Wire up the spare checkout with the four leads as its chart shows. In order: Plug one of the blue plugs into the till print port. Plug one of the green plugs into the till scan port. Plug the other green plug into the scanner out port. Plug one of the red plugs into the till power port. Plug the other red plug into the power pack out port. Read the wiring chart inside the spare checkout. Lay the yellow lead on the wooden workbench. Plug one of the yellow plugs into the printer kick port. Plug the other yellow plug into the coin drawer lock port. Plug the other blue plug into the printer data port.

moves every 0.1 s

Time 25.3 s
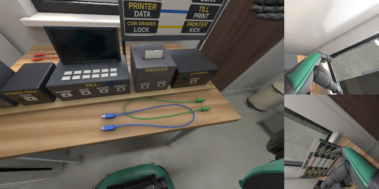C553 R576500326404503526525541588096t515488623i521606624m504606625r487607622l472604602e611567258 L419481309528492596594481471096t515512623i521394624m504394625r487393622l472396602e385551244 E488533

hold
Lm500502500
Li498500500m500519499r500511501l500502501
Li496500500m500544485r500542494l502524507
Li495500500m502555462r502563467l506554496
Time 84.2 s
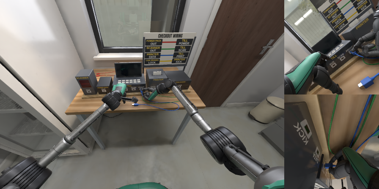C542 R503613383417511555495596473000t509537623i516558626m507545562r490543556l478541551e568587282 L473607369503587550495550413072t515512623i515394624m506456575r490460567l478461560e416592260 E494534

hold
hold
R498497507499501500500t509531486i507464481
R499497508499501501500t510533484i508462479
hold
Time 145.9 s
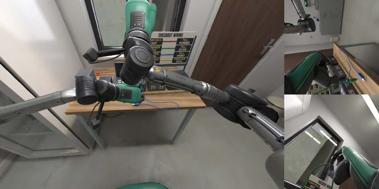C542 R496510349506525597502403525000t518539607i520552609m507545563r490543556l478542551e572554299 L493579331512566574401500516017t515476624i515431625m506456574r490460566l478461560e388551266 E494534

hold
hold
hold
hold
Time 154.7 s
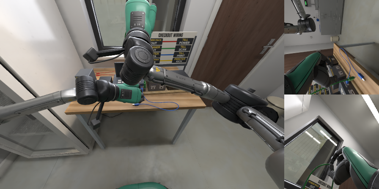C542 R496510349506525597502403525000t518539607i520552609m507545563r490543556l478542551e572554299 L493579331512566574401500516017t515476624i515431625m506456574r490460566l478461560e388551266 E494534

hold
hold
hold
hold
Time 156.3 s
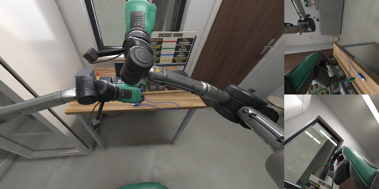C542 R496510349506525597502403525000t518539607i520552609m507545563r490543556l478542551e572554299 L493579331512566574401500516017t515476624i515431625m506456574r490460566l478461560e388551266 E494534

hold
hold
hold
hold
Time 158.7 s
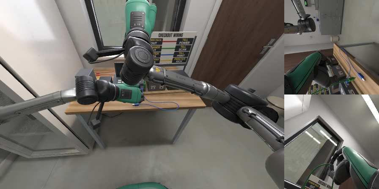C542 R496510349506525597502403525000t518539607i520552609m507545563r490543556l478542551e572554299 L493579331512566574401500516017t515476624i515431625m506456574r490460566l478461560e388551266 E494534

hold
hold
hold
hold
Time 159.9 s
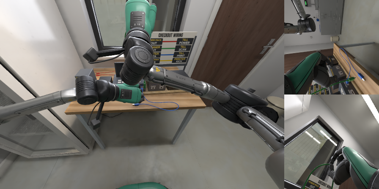C542 R496510349506525597502403525000t518539607i520552609m507545563r490543556l478542551e572554299 L493579331512566574401500516017t515476624i515431625m506456574r490460566l478461560e388551266 E494534

hold
hold
hold
hold
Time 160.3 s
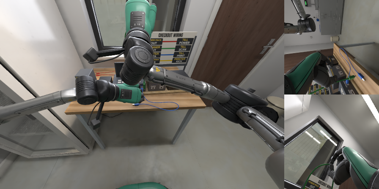C542 R496510349506525597502403525000t518539607i520552609m507545563r490543556l478542551e572554299 L493579331512566574401500516017t515476624i515431625m506456574r490460566l478461560e388551266 E494534

hold
hold
hold
hold
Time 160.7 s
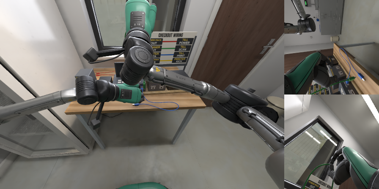C542 R496510349506525597502403525000t518539607i520552609m507545563r490543556l478542551e572554299 L493579331512566574401500516017t515476624i515431625m506456574r490460566l478461560e388551266 E494534

hold
hold
hold
hold
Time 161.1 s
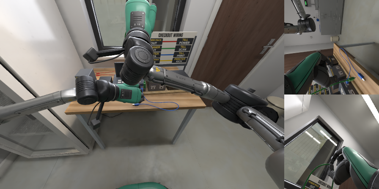C542 R496510349506525597502403525000t518539607i520552609m507545563r490543556l478542551e572554299 L493579331512566574401500516017t515476624i515431625m506456574r490460566l478461560e388551266 E494534

hold
hold
hold
hold
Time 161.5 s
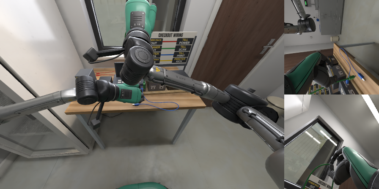C542 R496510349506525597502403525000t518539607i520552609m507545563r490543556l478542551e572554299 L493579331512566574401500516017t515476624i515431625m506456574r490460566l478461560e388551266 E494534

hold
hold
hold
hold
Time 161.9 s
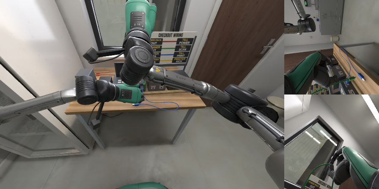C542 R496510349506525597502403525000t518539607i520552609m507545563r490543556l478542551e572554299 L493579331512566574401500516017t515476624i515431625m506456574r490460566l478461560e388551266 E494534

hold
hold
hold
hold
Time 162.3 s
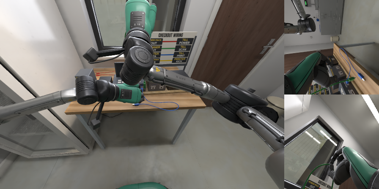C542 R496510349506525597502403525000t518539607i520552609m507545563r490543556l478542551e572554299 L493579331512566574401500516017t515476624i515431625m506456574r490460566l478461560e388551266 E494534

hold
hold
hold
hold
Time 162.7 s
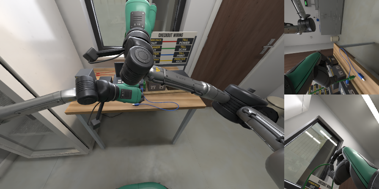C542 R496510349506525597502403525000t518539607i520552609m507545563r490543556l478542551e572554299 L493579331512566574401500516017t515476624i515431625m506456574r490460566l478461560e388551266 E494534

hold
hold
hold
hold
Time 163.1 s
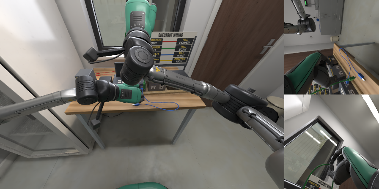C542 R496510349506525597502403525000t518539607i520552609m507545563r490543556l478542551e572554299 L493579331512566574401500516017t515476624i515431625m506456574r490460566l478461560e388551266 E494534

hold
hold
hold
hold
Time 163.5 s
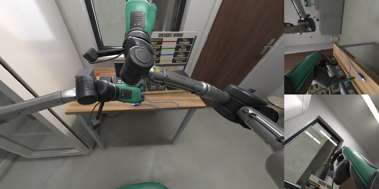C542 R496510349506525597502403525000t518539607i520552609m507545563r490543556l478542551e572554299 L493579331512566574401500516017t515476624i515431625m506456574r490460566l478461560e388551266 E494534

hold
hold
hold
hold
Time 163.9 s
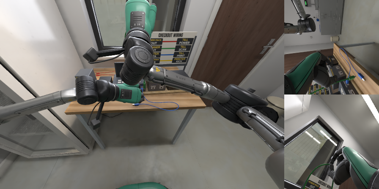C542 R496510349506525597502403525000t518539607i520552609m507545563r490543556l478542551e572554299 L493579331512566574401500516017t515476624i515431625m506456574r490460566l478461560e388551266 E494534

hold
hold
hold
hold
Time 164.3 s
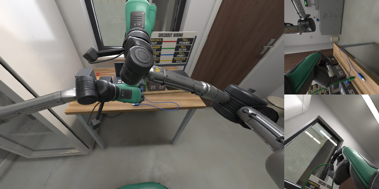C542 R496510349506525597502403525000t518539607i520552609m507545563r490543556l478542551e572554299 L493579331512566574401500516017t515476624i515431625m506456574r490460566l478461560e388551266 E494534

hold
hold
hold
L498513504501499503500
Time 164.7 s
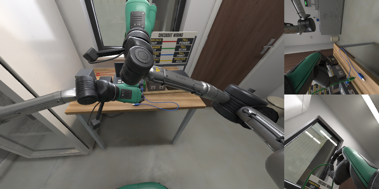C542 R496510349506525597502403525000t518539607i520552609m507545563r490543556l478542551e572554299 L493579331512566574401500516017t515476624i515431625m506456574r490460566l478461560e388551266 E494534

L495526508501499505500e503505501
L493535510501499507500e503507502
L492535511501499507500e504508502
L493535511501499507500e506511503
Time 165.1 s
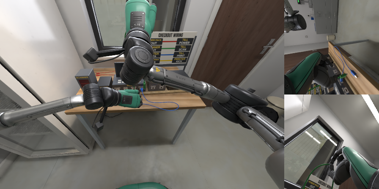C542 R496510349506525597501403525000t518539607i520552609m507545563r490543556l478542551e572554299 L490591334505566575401492514017t515476624i515431625m506456574r490460566l478461560e389554266 E494534

L494530513501499506500e507509504
L497521515501499504500e508506506
L499511518
L502504519500500501500
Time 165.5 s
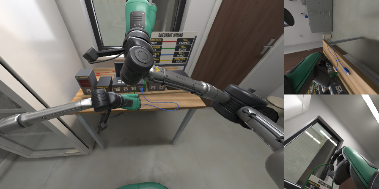C542 R496510349506525597502403524000t518539607i520552609m507545563r490543556l478542551e572554299 L489600341501565576402486513017t515476624i515431625m506456574r490460566l478461560e392557268 E494534

L502502518
L502500512
hold
hold
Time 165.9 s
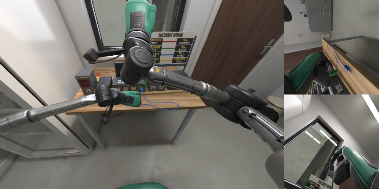C542 R496510349506525597502403525000t518539607i520552609m507545563r490543556l478542551e572554299 L489601346500565576402485513017t515476624i515431625m506456574r490460566l478461560e395557271 E494534

hold
L500500500
hold
hold
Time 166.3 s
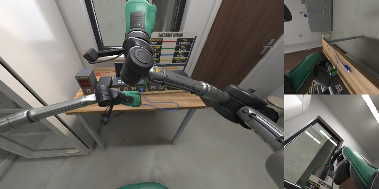C542 R496510349506525597502403525000t518539607i520552609m507545563r490543556l478542551e572554299 L489601346500565576402485513017t515476624i515431625m506456574r490460566l478461560e395557271 E494534

hold
hold
hold
hold
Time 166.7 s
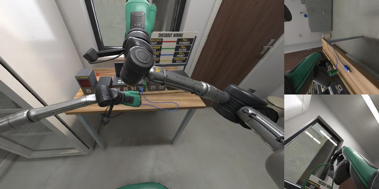C542 R496510349506525597502403525000t518539607i520552609m507545563r490543556l478542551e572554299 L489601346500565576402485513017t515476624i515431625m506456574r490460566l478461560e395557271 E494534

hold
hold
hold
L500500502t500495500i500504500
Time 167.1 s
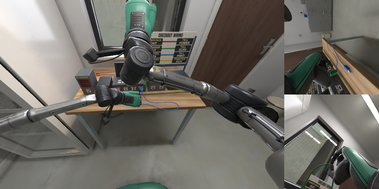C542 R496510349506525597502403525000t518539607i520552609m507545563r490543556l478542551e572554299 L489601346500565576402485513017t515476624i515431625m506456574r490460566l478461560e395557271 E494534

L500500505
L500499506
L500499505t500496500i500504500
Li500504500
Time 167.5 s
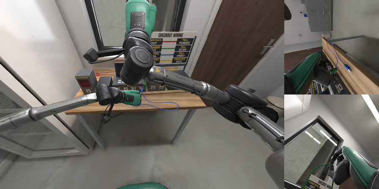C542 R496510349506525597502403525000t518539607i520552609m507545563r490543556l478542551e572554299 L489601348500565576402485513010t515471624i515435625m506456574r490460566l478461560e395557272 E494534

Lt500497500i500504500
Lt500497500i500504500
Lt500496500i501504500
Li501504500
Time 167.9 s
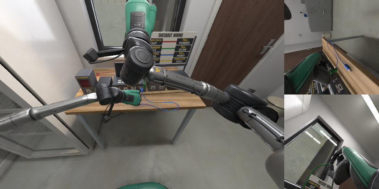C542 R496510349506525597502403525000t518539607i520552609m507545563r490543556l478542551e572554299 L489601348500565576402485513003t515467624i516440625m506456574r490460566l478461560e396557272 E494534

Lt500496500i501504500
Lt500496500i500504500
Lt500499500i500501500
Lt500496498i500505498m500500499r500500499l501500499
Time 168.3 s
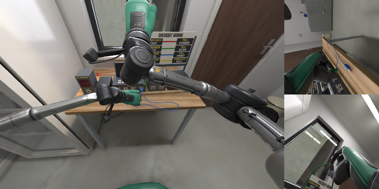C542 R496510349506525597502403525000t518539607i520552609m507545563r490543556l478542551e572554299 L489601348500565576402485513001t515465625i516442626m506456574r490460566l478461560e395557272 E494534

Lt501491497i501509496m500500497r500500497l501500497
L500500500t501489496i502511496
Lm500500497r500500497l501500497
Lm500500497r500500497l501499498
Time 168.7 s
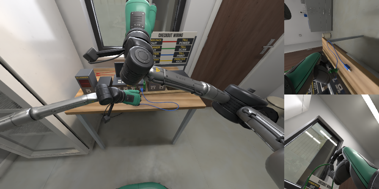C542 R496510349506525597502403525000t518539607i520552609m507545563r490543556l478542551e572554299 L489601348500565576402485513000t515464624i516444625m506456571r490460563l479461557e395557272 E494534

Lm500500497l501499498
Lm500500497r500500497l500500498
Le500505498
Lm500500497r500499497l500500498e503518495
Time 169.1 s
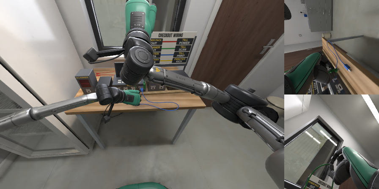C542 R496510349506525597502403525000t518539607i520552609m507545563r490543556l478542551e572554299 L489601348500565576402485513000t515463624i517443625m506456568r490460560l479460554e396557272 E494534

Le506530491
Lm500500497r500499498l500499498e509536489
Le512536488
Lt502490497m500499497r500499498l500499499e515536487
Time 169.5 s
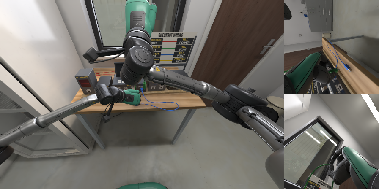C542 R496510349506525597502403525000t518539607i520552609m507545563r490543556l478542551e572554299 L489601348501565576402485514000t515463624i517443625m506456565r490459557l478459552e399570268 E494534

R500499499 L500499500e518535486
Le521535486
Lr499498499l500499499e524534486
L500500500e528534485
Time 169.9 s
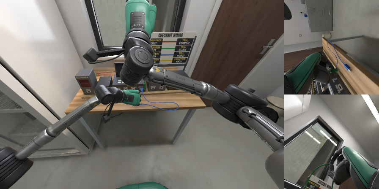C542 R496510349506525597501403525000t518539607i520552609m507545563r490543556l478542551e572554300 L489601348501565576402485514000t515464624i517443625m506455563r490458556l478459551e407584262 E494534

L499500501e527529487
Le517517492
hold
L500498500501499500500
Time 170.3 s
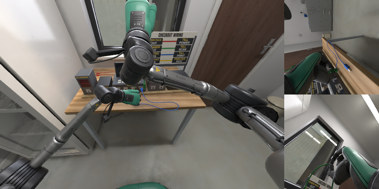C542 R496510349506525597502403525000t518539607i520552609m507545563r490543556l478542551e572554299 L489601348501565576402485514000t515464624i517443625m506455563r490457555l478458551e414591259 E494534

hold
hold
R505508498499498500500 L497498498503504504500
R510516496498497500500 L494497497507508508500
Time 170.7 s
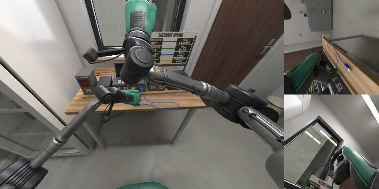C542 R496511348505525597501403525000t518539607i520552609m507545563r490543556l478542551e573555299 L489600348501564577402484514000t515464624i517443625m506455563r490457555l478458551e413591258 E494534

R513521495498496499500 L491496497510510510500
R513521495498496499500e524508489 L489495497511511511500
R514524495497496499500e527507486 L488495497511512511500
R515526494496495500500e528507484 L488496497511512512500
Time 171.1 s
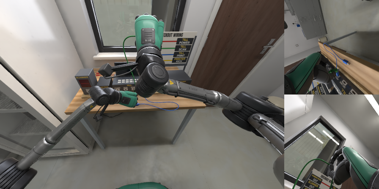C542 R501520346500528596499404528000t518539607i520552609m507545563r490543556l478542551e583559294 L485598347504552585409467525000t515464624i517443625m506455563r490457555l478458551e407588257 E494534

R515526494496495500500 L489497499511512512500
R515528495496495499500 L491498500511512512500
R515528495496495499500 L493498502511512511500
R514528495496495499500 L494500503511512511500
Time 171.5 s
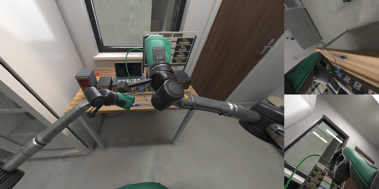C542 R507531344493533594496406533000t518539607i520552609m507545563r490543556l478542551e594562287 L481597347512540591421449533000t515464624i517443625m506455563r490457555l478458551e402585256 E494534

R513528496496495499500 L494501504511512511500
R512529497496494499500e526498478 L494502504511512512500
R511530497496494499500e525496478 L495502505511513512500
R511530497496494499500e522496478 L497503507511513511500
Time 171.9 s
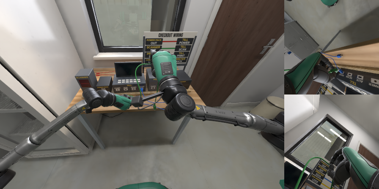C542 R512543343487538592492407537000t518539607i520551609m507545563r490543556l478542551e604562278 L479597349522528593436432536000t515464624i517443625m506455563r490457555l478458551e398582256 E494534

R509530497496494499500e519497479 L498504509511512511500
R508530498496495499500e517496481 L500505510511512511500
R507530500496495499500 L501506511511512512500
R507531500496494499500 L501507511511512512500
